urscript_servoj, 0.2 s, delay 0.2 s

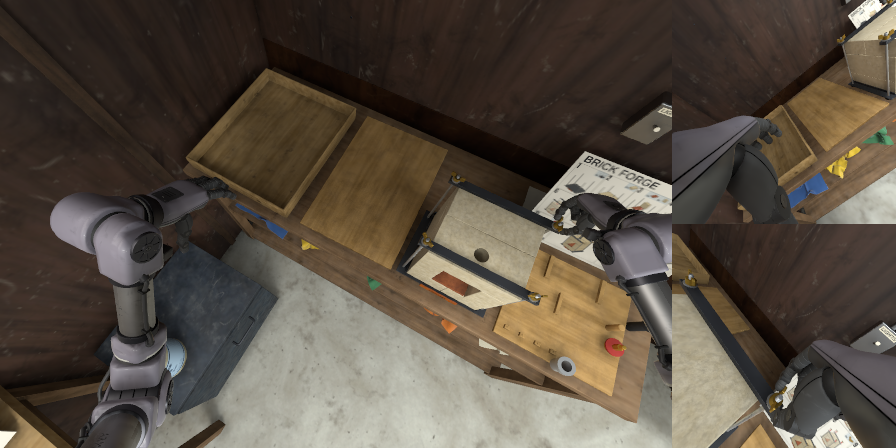R joints -7 57 103 43 -56 24, 473 -542 287, -1 0 -100, 99 -16 -1, 10, tips 13 29 124, 22 64 126, 5 44 75, -11 40 66, -27 38 59. L joints 9 20 131 36 -100 -8, 450 270 361, 0 0 -100, -86 50 0, 96, tips 15 25 117, 27 -118 116, 5 -119 117, -17 -119 114, -42 -113 95. Torso joints 786. Base. Head 0 68. Camera 216 0 934, 37 0 -93, 0 -100 0
servoj([-0.1139, 1.0032, 1.7943, 0.7445, -0.9830, 0.4267]) # right
rq_move(227) # right
set_thumb([0.013, 0.029, 0.124]) # right
set_index([0.022, 0.064, 0.126]) # right
set_middle([0.005, 0.044, 0.075]) # right
set_ring([-0.011, 0.040, 0.066]) # right
set_little([-0.027, 0.038, 0.059]) # right
servoj([0.1536, 0.3473, 2.2939, 0.6273, -1.7492, -0.1347]) # left
rq_move(0) # left
set_thumb([0.015, 0.025, 0.117]) # left
set_index([0.027, -0.118, 0.116]) # left
set_middle([0.005, -0.119, 0.117]) # left
set_ring([-0.017, -0.119, 0.114]) # left
set_little([-0.042, -0.113, 0.095]) # left
set_torso([0.786])
set_base([0.000, 0.000, 0.0000])
set_head([-0.0014, 1.1950])

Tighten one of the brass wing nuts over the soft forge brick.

servoj([0.0550, 0.6951, 1.7901, 0.1860, -1.4215, 0.9638]) # right
rq_move(234) # right
set_thumb([0.017, 0.030, 0.124]) # right
set_index([0.022, 0.063, 0.125]) # right
set_middle([0.005, 0.044, 0.074]) # right
servoj([0.1544, 0.3459, 2.2933, 0.6259, -1.7497, -0.1360]) # left
set_index([0.028, -0.119, 0.116]) # left
set_middle([0.005, -0.120, 0.118]) # left
set_little([-0.042, -0.114, 0.094]) # left
set_base([0.000, 0.000, -0.0003])
